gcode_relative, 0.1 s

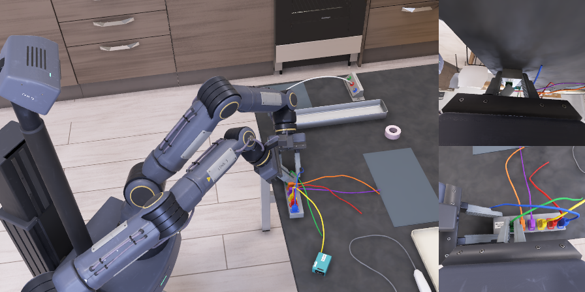R 396 452 41, 54 32 -78, 52 -85 1, 7. L 381 486 19, 39 -64 -67, 86 51 0, 40. Camera 790 -529 1204, -39 61 -69, 88 48 -7

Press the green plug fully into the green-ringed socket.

T1 G91 G1 X-0.5 Y-0.7 Z0.9 A0.4 B-0.1 C0.0 S22.5
T2 G91 G1 X0.0 Y0.0 Z0.0 A0.0 B0.0 C0.0 S54.6
